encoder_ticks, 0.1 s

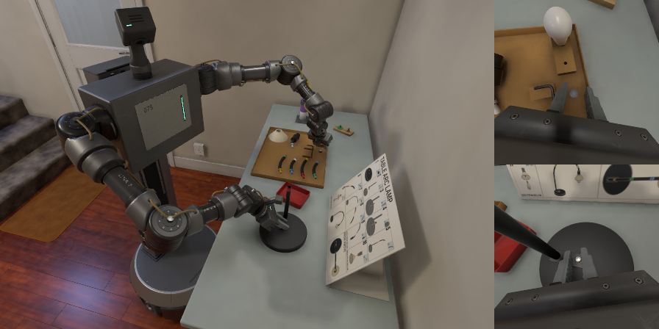R joints 67 7 -95 88 -32 -42 -81, 573 105 42, 52 47 -71, 68 -73 1, 17. L joints 93 59 -130 80 -66 -23 -158, 472 671 45, 2 54 -84, 100 -5 0, 31. Torso joints 709. Base. Camera 857 -533 863, -46 64 -62, 81 59 0
2810,2130,965,3044,1682,1575,1131,17,3110,2716,572,2959,1298,1786,252,31,709,0,0,2048

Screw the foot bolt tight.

2862,2160,917,2949,1719,1943,879,17,3108,2714,572,2954,1300,1789,248,31,709,0,0,2048
